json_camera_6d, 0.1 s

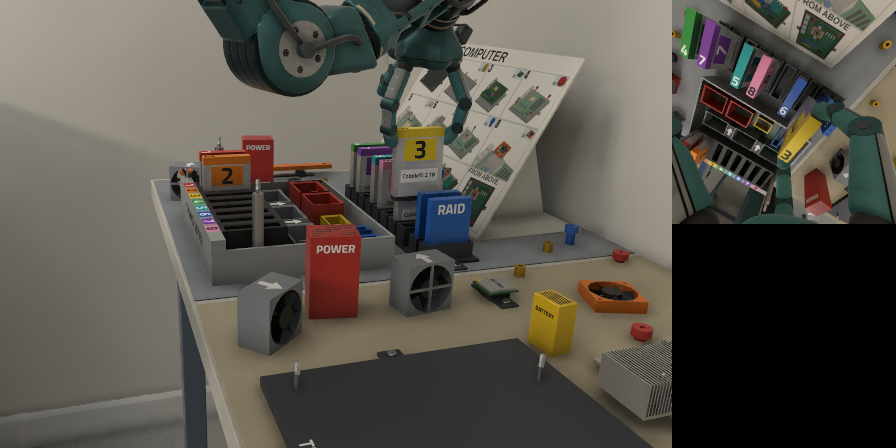R 107 -134 933, -9 88 47, 32 47 -82, 123, tips 0 -116 131, 41 23 154, -40 23 155. Base. Camera 331, 3 -95 -32
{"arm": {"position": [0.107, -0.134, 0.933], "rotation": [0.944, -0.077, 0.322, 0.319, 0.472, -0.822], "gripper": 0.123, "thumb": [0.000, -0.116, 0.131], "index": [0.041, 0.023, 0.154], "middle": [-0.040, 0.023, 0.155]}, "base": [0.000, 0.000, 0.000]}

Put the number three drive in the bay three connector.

{"arm": {"position": [0.056, -0.135, 0.917], "rotation": [0.942, -0.078, 0.327, 0.324, 0.471, -0.820], "gripper": 0.108, "thumb": [0.000, -0.116, 0.132], "index": [0.022, 0.013, 0.150], "middle": [-0.021, 0.013, 0.151]}, "base": [0.000, 0.000, 0.000]}
